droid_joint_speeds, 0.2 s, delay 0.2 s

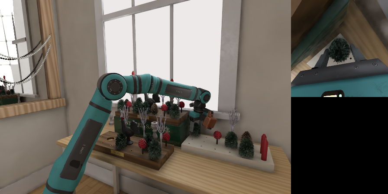R joints 27 24 80 10 77 83, 812 -347 84, 7 16 -98, 92 -39 0, 65. Camera -162 -694 445, 78 60 -15, 61 -79 -2

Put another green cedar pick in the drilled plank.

[0.00, 0.00, -0.01, 0.00, 0.01, 0.00, 0.53]
